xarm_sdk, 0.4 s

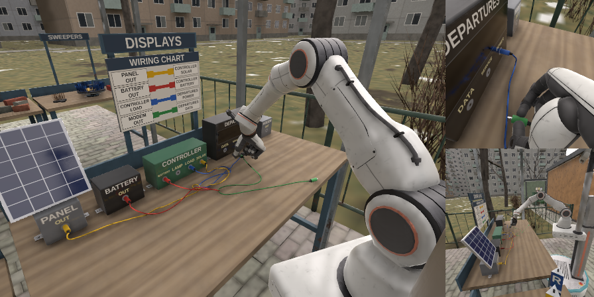R 830 -4 39, 27 33 -90, 39 -90 -21, 0, tips 24 51 154, 26 80 156, 9 64 89, -14 61 79, -32 59 72. Base. Camera -116 380 594, 85 -27 -44, -30 -95 -1
arm.set_servo_cartesian([830.2, -4.1, 38.7, -166.7, -22.1, 18.3])
arm.set_gripper_position(0)
arm.move_thumb(24.2, 51.1, 154.2)
arm.move_index(26.5, 79.7, 156.4)
arm.move_middle(9.2, 63.9, 89.1)
arm.move_ring(-14.3, 60.9, 79.4)
arm.move_little(-31.6, 59.2, 71.9)
base.move(0.0, 0.0, 0.0)

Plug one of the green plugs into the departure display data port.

arm.set_servo_cartesian([855.4, 8.6, 31.0, -166.4, -22.7, 18.3])
arm.move_thumb(25.4, 60.2, 150.1)
arm.move_index(27.1, 71.5, 151.8)
arm.move_middle(9.2, 64.0, 89.1)
arm.move_ring(-14.9, 60.8, 79.2)
arm.move_little(-30.7, 59.1, 72.3)
